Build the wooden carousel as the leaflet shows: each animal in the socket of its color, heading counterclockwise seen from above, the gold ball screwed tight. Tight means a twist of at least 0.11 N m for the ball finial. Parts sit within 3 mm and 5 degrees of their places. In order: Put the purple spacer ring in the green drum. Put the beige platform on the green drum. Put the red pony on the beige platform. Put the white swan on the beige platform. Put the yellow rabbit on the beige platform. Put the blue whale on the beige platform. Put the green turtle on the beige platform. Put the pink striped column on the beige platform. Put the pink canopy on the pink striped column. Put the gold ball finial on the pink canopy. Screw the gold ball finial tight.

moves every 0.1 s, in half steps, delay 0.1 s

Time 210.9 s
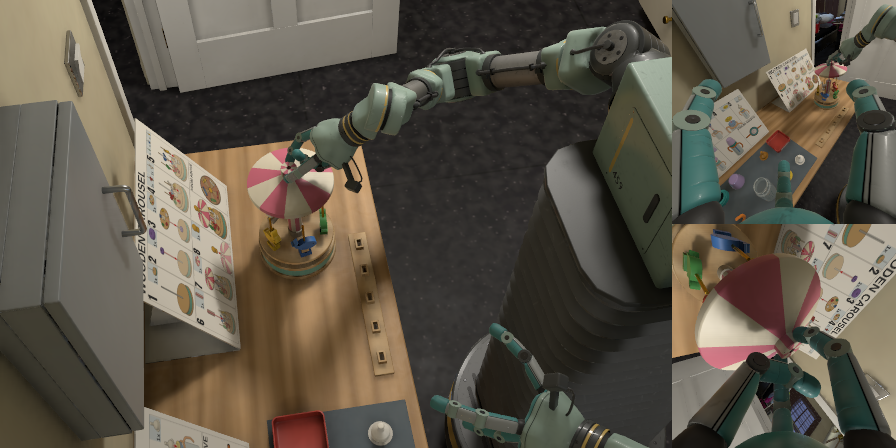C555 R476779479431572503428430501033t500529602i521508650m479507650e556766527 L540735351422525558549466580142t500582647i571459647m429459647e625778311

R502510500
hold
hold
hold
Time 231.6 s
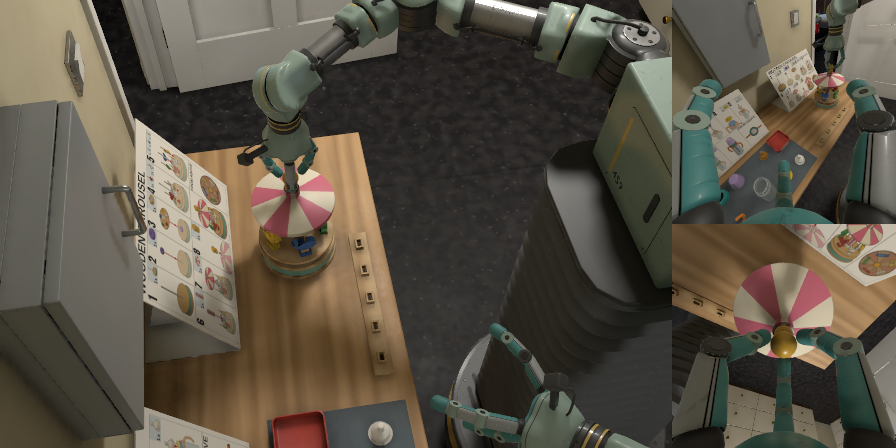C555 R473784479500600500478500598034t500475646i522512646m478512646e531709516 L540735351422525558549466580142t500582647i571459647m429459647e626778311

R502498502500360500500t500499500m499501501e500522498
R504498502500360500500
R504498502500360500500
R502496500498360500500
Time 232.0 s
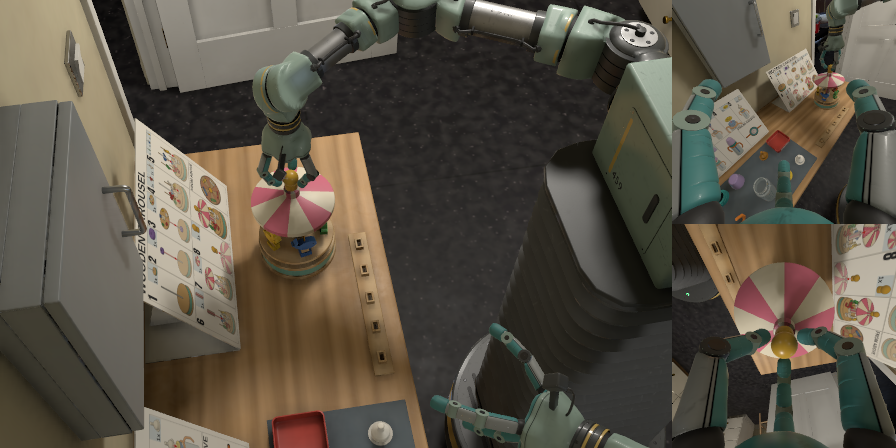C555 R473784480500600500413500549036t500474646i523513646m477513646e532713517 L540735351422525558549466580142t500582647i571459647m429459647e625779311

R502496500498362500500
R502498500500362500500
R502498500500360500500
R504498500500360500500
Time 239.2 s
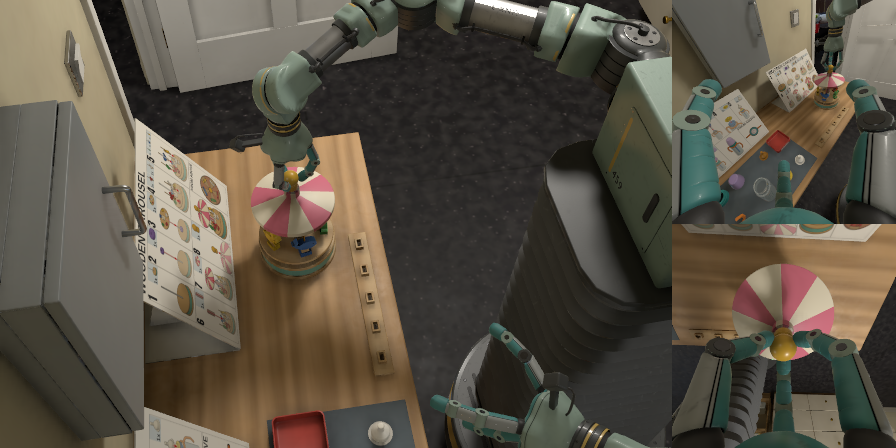C555 R473785479500600500533500594025t500479646i517510646m482510646e531707515 L540735351422525558549466580142t500582647i571459647m429459647e626778311

R504494500500496500500t500499500i501501500m499501500
R504494500500486500500t500497500i502501500m498501500
R504496500500448500500i502501499m498501499
R502498500500406500500
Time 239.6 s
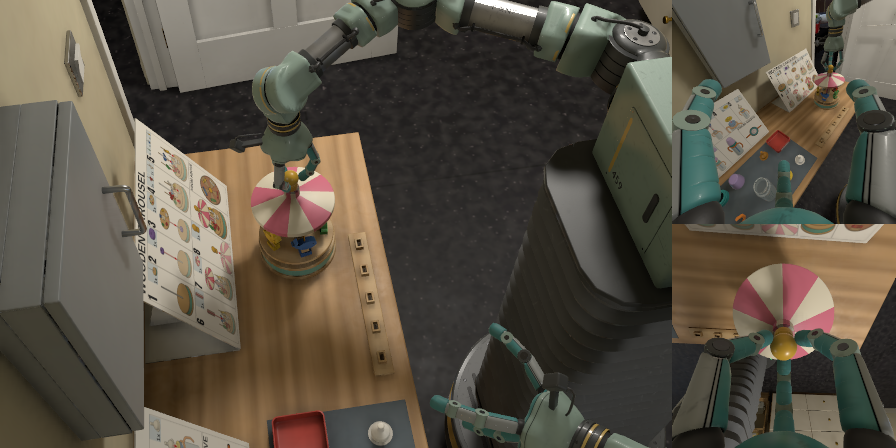C555 R473785479500600500530500595030t500476646i519512647m481511647e531707515 L540735351422525558549466580142t500582647i571459647m429459647e626778311

R502498502500376500500
R502498502500364500500m499500500
R502498502500360500500
R504498500500360500500i502501501m498501501
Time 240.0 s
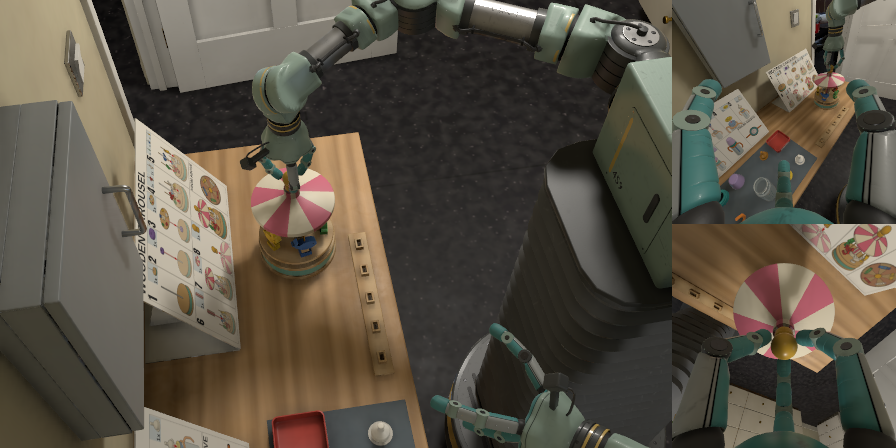C555 R473785479500600500468500595033t500475646i521512646m479512646e531711516 L540735351422525558549466580142t500582647i571459647m429459647e626778311

R502496500500360500500t500499500e498522496
R504498500500360500500
R502498500500360500500m499501500
R504498502500362500500
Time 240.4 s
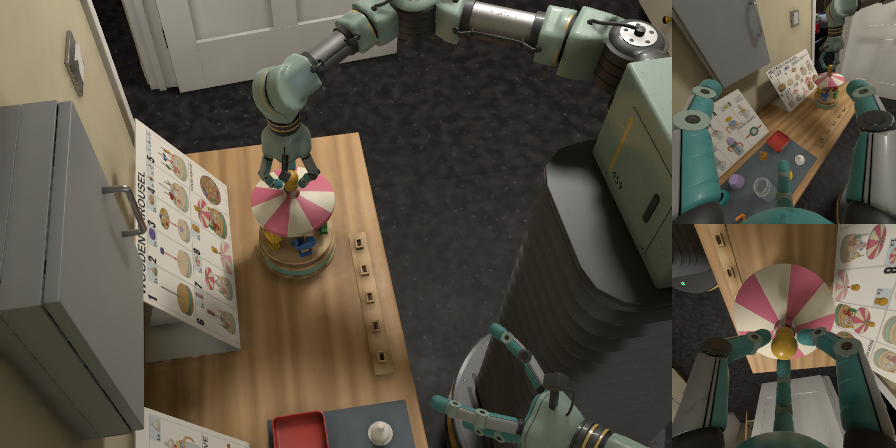C555 R473785479500600500408500539035t500474646i522513646m478512647e532714517 L540735351422525558549466580142t500582647i571459647m429459647e626779311

R502496502498362500500
R502498502498360500500
R502498500500360500500
R504498500500360500500
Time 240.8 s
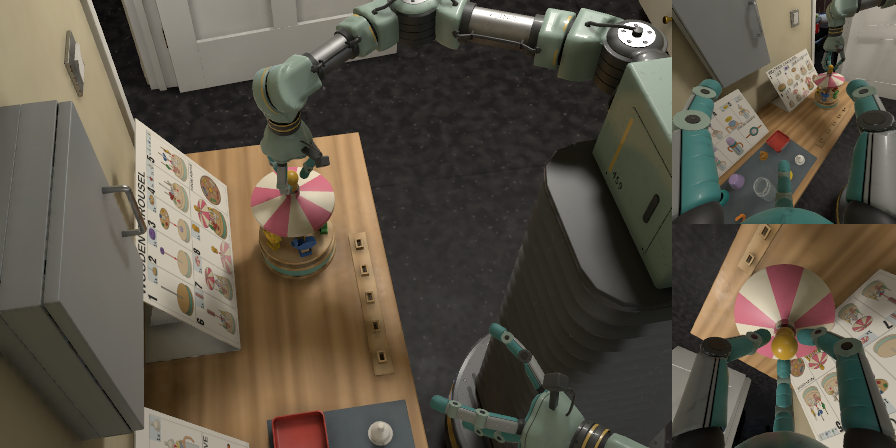C555 R473785479500600500409500459036t500474646i522513647m477513646e532719518 L540735351422525558549466580142t500582647i571459647m429459647e626778311

R502496500500360500500
R502498500500360500500
R502498500500360500500
R504498500500360500500
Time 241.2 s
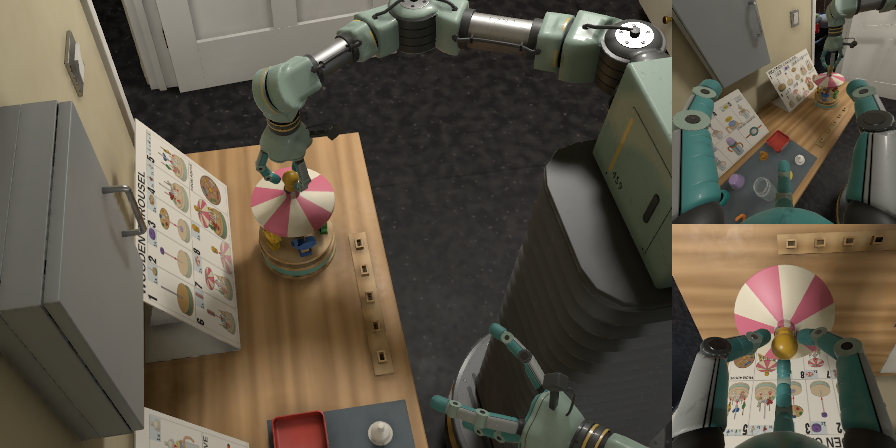C555 R473785479500600500470500405036t500474646i522513647m477513646e532723517 L540735351422525558549466580142t500582647i571459647m429459647e626778311

R504496500500362500500
R504498500500362500500e499514492
R502498500500360500500
R502498502500360500500
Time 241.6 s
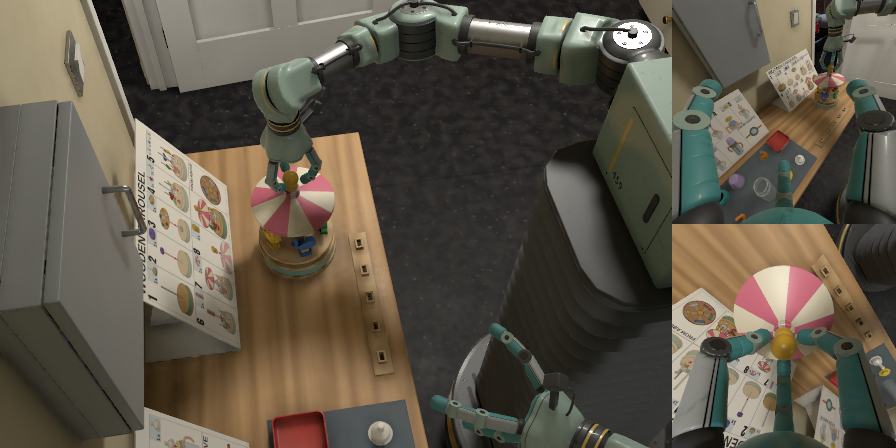C555 R473785479501600500550500413036t500474646i522513647m477513646e533727517 L540735351422525558549466580142t500582647i571459647m429459647e626778311

R502496500498360500500
R502496500498360500500
R504498500498360500500
R504498500500360502500
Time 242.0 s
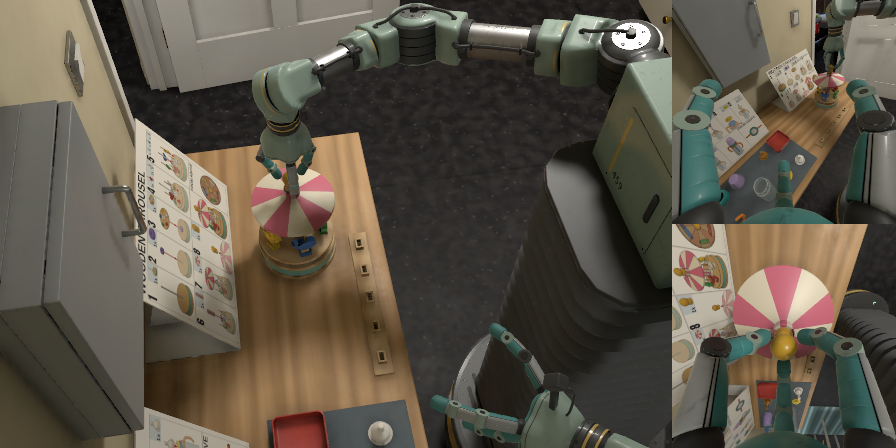C555 R473785479501600500598499479036t500474646i522513647m477513646e533730516 L540735351422525558549466580142t500582647i571459647m429459647e625779311

R504498502500362502500
R502496502500368502500
R502498500500408500500
R502498500500452500500
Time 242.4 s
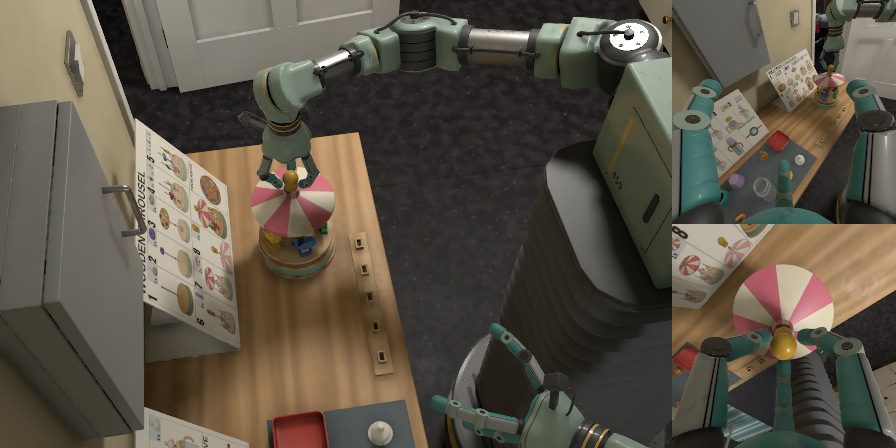C555 R473785479500600500582500558036t500474646i522513647m477513646e533733516 L540735351422525558549466580142t500582647i571459647m429459647e625779311

hold
hold
R504496502500500500500
Rt500504500i497498500m503498500
Ri496497500m504498500
